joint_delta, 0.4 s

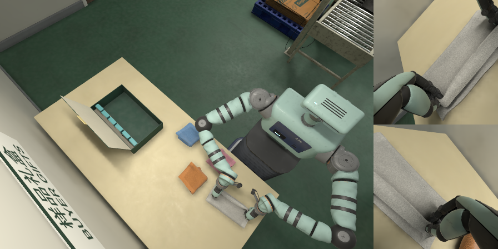R joints 65 40 -68 102 75 -94 98, 480 -74 25, -26 -2 -97, 96 10 -26, 0, tips 16 35 104, 20 46 106, 4 45 103. L joints 86 51 -99 114 74 -78 123, 442 120 24, -26 -2 -97, -96 -9 26, 0, tips 8 -41 101, 18 -46 105, 4 -46 104. Torso joints 239. Base. Camera 766 -162 1257, -34 -23 -91, -69 72 7

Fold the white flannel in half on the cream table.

R497498500495495504496500t500518492i497487494m500497499 L496498499496495503499500t507488495i498513494m500504498
